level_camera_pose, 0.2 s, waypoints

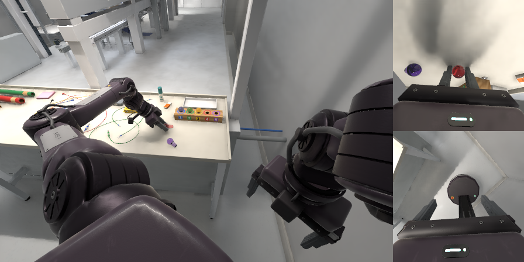R 159 342 116, 0 100 0, 64 0 -77, 110. L -161 565 614, 51 85 14, -26 0 97, 30. Camera 584, 0 70 72, 100 0 0
R540585279500600500564500423110 L460641404551585514474500597030

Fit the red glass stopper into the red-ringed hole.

L460641404551585514474500597000
